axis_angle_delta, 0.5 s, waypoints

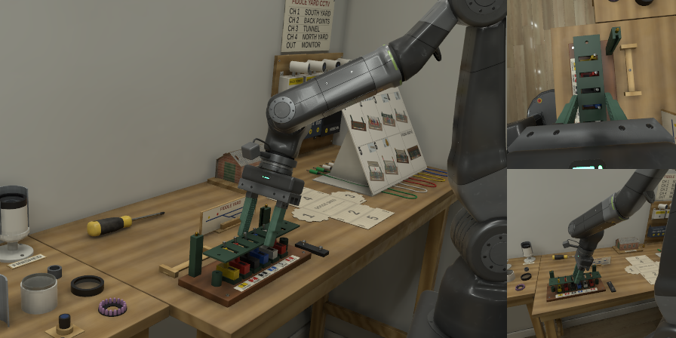R 457 149 73, 8 33 -94, 97 -22 0, 49. Base. Camera 104 1080 486, 36 -89 -28, -92 -39 8

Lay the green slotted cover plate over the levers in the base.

position: 0.0 0.0 -1.2; rotation: 0.63 -0.42 -0.65 0.1; gripper: 3.9
base: 0.0 0.0 0.0
